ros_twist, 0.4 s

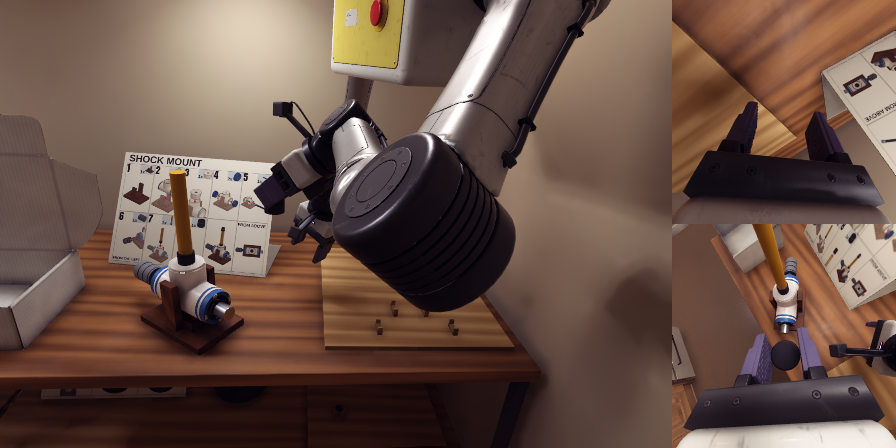R -233 -4 320, -60 46 -65, 64 77 -5, 33. L -118 150 129, -18 28 -94, -50 80 34, 60. Base. Camera -355 -631 539, 33 86 -39, 94 -34 6

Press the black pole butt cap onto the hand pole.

right_twist: {linear: {x: -0.192, y: 0.135, z: 0.108}, angular: {x: 0.10, y: -0.02, z: 0.15}}
right_gripper: {position: 0.000}
left_twist: {linear: {x: 0.000, y: 0.000, z: 0.000}, angular: {x: 0.00, y: 0.00, z: 0.00}}
left_gripper: {position: 0.060}
cmd_vel: {linear: {x: 0.000, y: 0.000}, angular: {z: 0.000}}
